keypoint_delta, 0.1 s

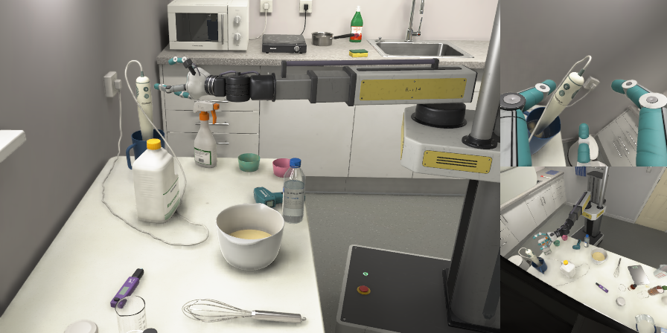R -245 418 1513, -87 5 50, 49 -10 87, 95, tips 0 -55 146, 48 27 147, -48 28 146. Camera 746, 0 42 91, 100 -1 0

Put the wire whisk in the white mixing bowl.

R500499500502501504498502496t500500500i501500500m500500500
